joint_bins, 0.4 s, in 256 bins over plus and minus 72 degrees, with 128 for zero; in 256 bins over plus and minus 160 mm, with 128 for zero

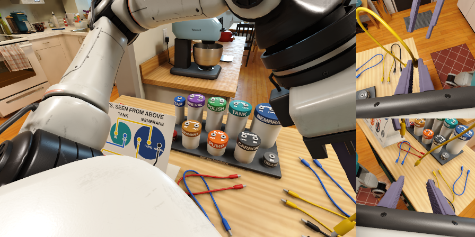R joints 60 42 -28 116 104 -92 -20, 401 -85 285, 4 72 -70, 100 -6 0, 56. L joints 128 53 -88 131 113 -62 24, 353 46 340, 32 -55 -77, -86 -50 0, 12. Torso joints 374. Base. Head 59 36. Camera 115 75 519, 42 69 -59, 86 -52 0

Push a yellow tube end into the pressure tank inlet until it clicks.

128 128 128 128 128 128 128 112 128 128 128 128 128 128 128 0 128 131 128 153 128 128
